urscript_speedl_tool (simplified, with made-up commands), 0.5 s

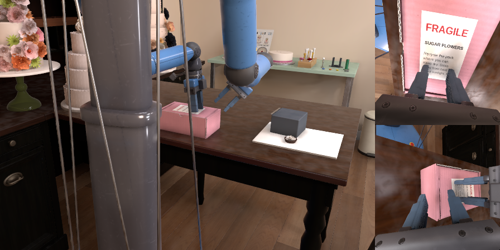R 138 389 1268, -67 74 -7, -73 -65 23, 40. L 43 414 1303, 12 99 -6, 48 -1 88, 36. Base. Camera 1313, 0 35 94, 100 -1 0

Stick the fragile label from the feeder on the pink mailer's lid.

right: speedl(in_tool([0.000, 0.000, 0.000, 0.00, 0.00, 0.00]), a=5)
right: rq_move(146)
left: speedl(in_tool([0.046, -0.034, -0.130, 0.00, -0.01, 0.00]), a=5)
left: rq_move(64)
set_base([0.000, 0.000, 0.000])
